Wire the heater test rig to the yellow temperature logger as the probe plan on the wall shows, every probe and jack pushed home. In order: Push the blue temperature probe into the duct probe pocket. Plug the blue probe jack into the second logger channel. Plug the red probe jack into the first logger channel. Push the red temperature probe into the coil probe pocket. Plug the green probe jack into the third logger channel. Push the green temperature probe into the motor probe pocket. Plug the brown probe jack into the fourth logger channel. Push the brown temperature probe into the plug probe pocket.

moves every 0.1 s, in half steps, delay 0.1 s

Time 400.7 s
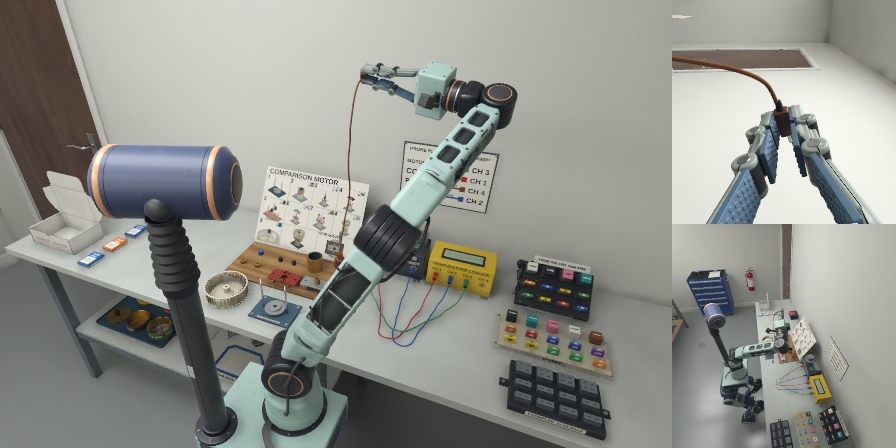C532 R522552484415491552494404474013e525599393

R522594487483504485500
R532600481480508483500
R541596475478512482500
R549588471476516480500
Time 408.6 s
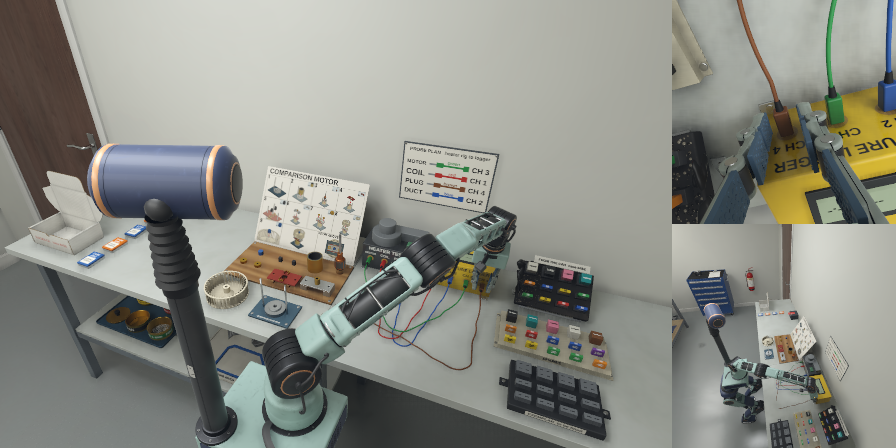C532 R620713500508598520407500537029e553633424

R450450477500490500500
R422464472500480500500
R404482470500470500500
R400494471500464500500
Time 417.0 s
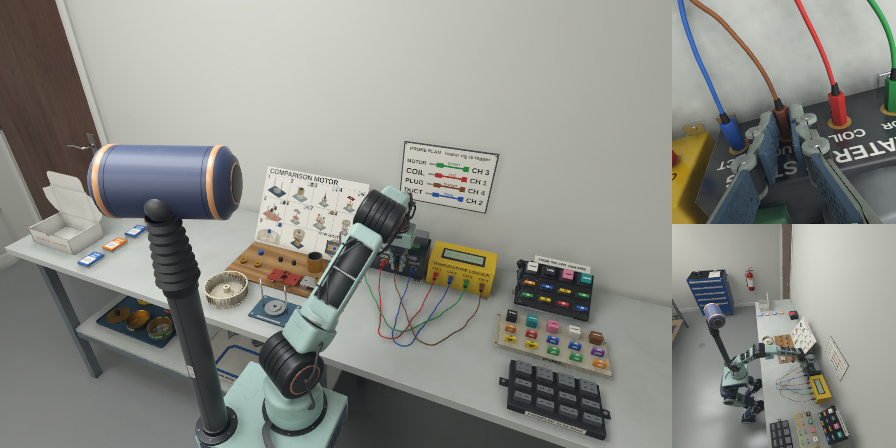C532 R555714525508597521407500537013e526611433

hold
hold
R500498498502500500536
hold
hold
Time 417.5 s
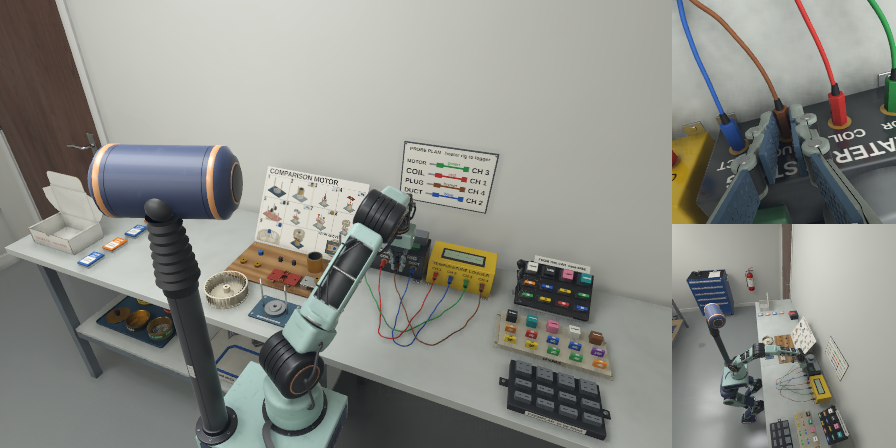C532 R555714525508597522407499537016e526611433

hold
hold
hold
R499488498
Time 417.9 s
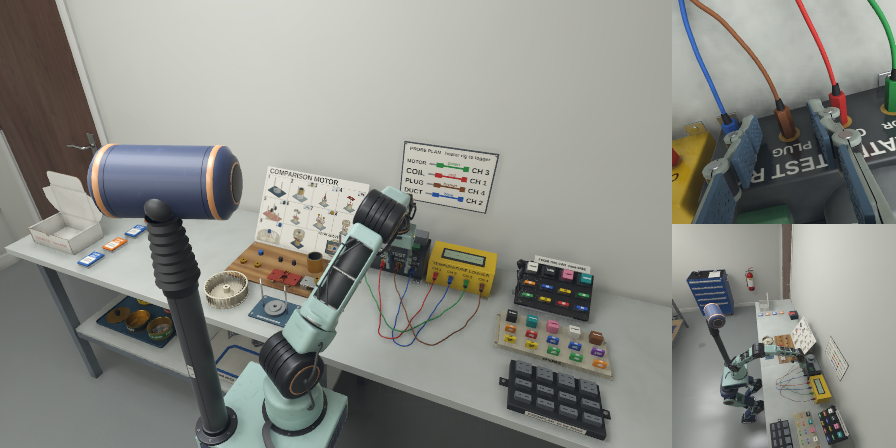C532 R555713525508597522407499537050e526611432

R496464493
R494440484
R490424475
R486422459
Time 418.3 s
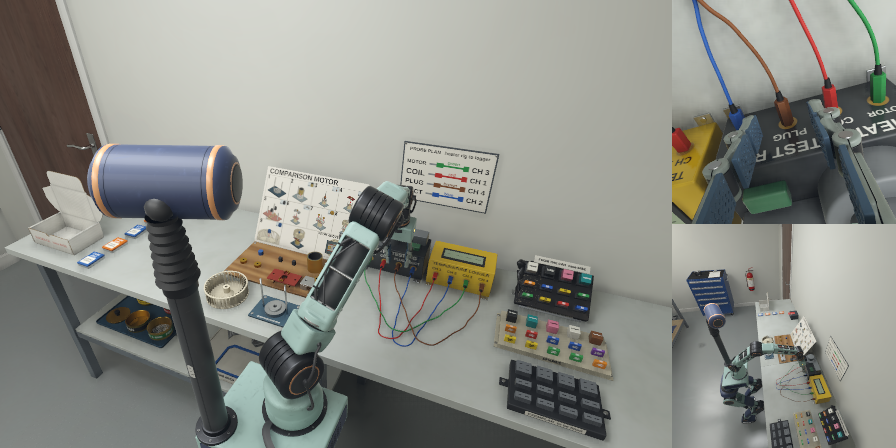C532 R554704523508597522407499537050e524607429

R478430447
R474438438e458456438
R472446431e452458436
R474452432e444462443
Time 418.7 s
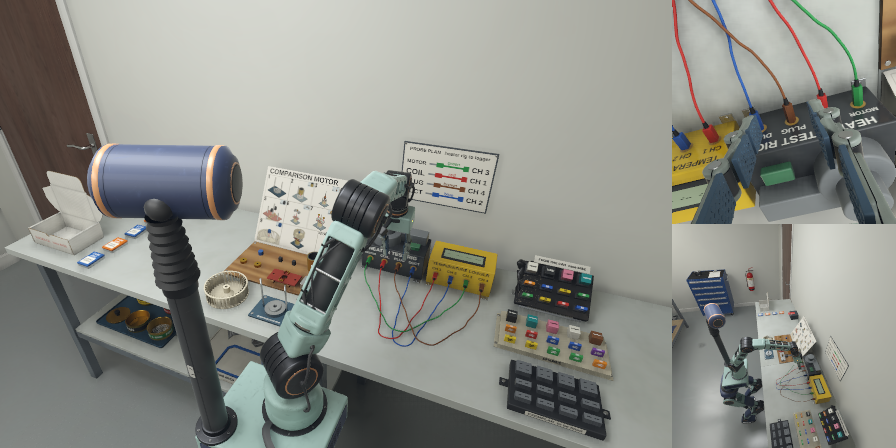C532 R549689510509597523407500537050e515598417

R474458438e442470452
R478464447e446478460
R484472457
R489482470
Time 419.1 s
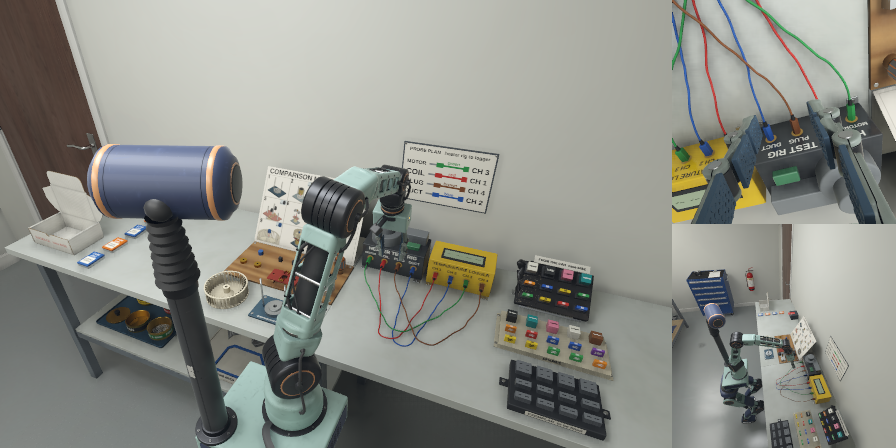C532 R544680497509597523407500537050e502590406

hold
hold
hold
R500500500
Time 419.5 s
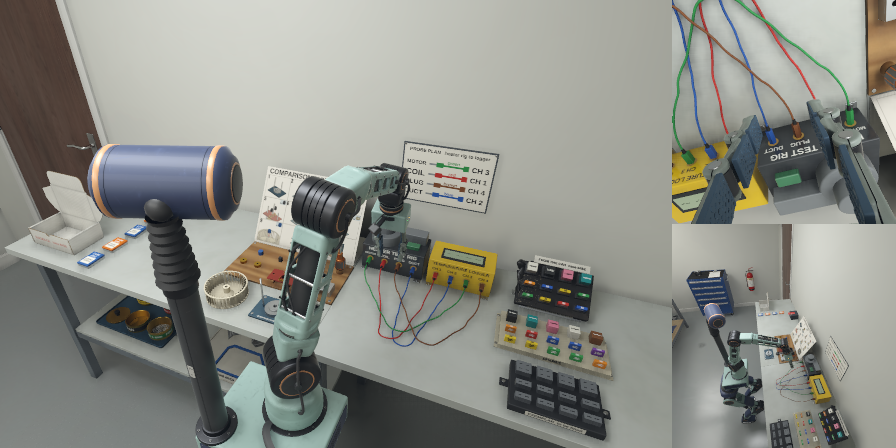C532 R543679495508597522407499537050e498589404

hold
hold
hold
hold
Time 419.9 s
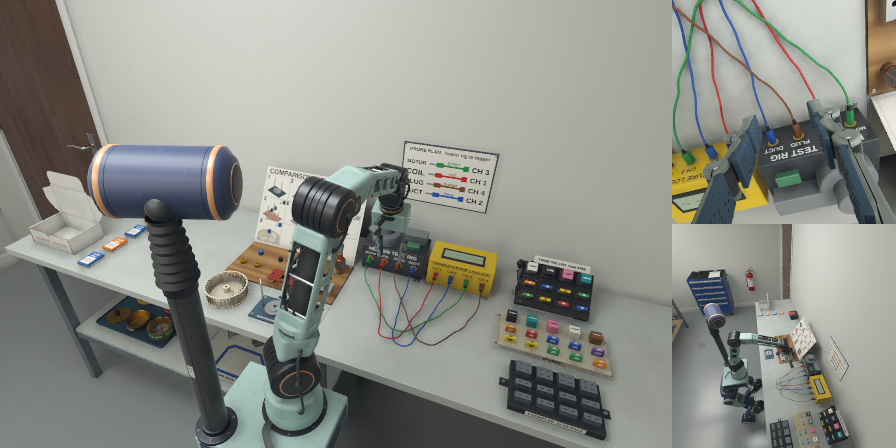C532 R543679495508597522407499537050e498589404

hold
hold
hold
hold
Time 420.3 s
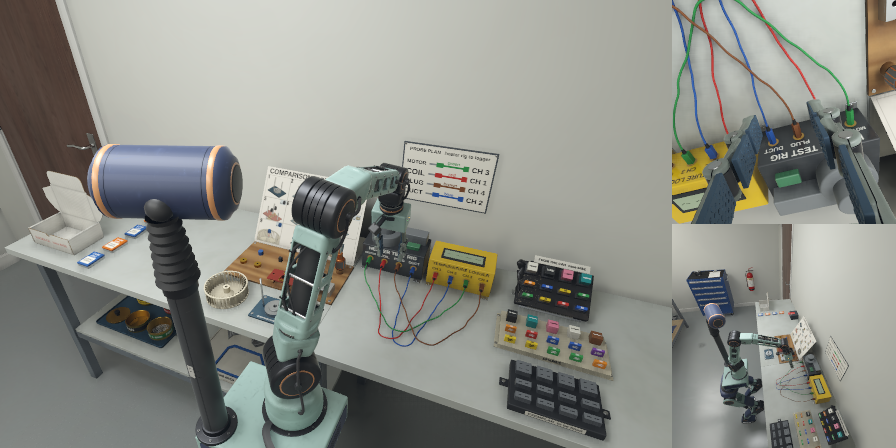C532 R543679495508597522407499537050e498589404

done
